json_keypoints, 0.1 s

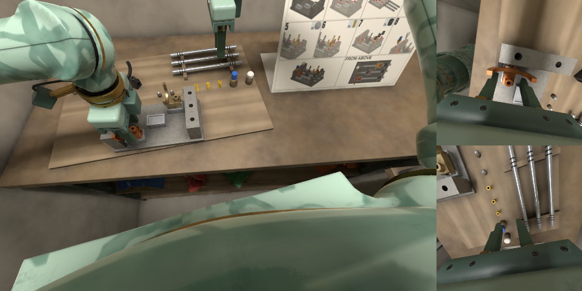R 577 -127 960, 0 0 -100, 99 -11 0, 30. L 410 141 913, 3 13 -99, 99 -14 1, 46. Base. Camera 166 -15 1252, 39 -10 -91, -25 -97 0
{"right": {"points": [576.5, -127.0, 1080.1, 551.7, -124.2, 960.1, 601.4, -129.6, 960.2]}, "left": {"points": [406.5, 125.4, 1032.1, 442.1, 135.8, 913.3, 377.0, 145.2, 912.9]}, "base": [0.0, 0.0, 0.000]}

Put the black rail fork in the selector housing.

{"right": {"points": [576.4, -127.1, 1080.2, 551.7, -124.3, 960.2, 601.4, -129.7, 960.2]}, "left": {"points": [428.2, 127.9, 1071.5, 462.7, 132.5, 952.1, 399.0, 148.4, 952.4]}, "base": [0.0, 0.1, 0.000]}
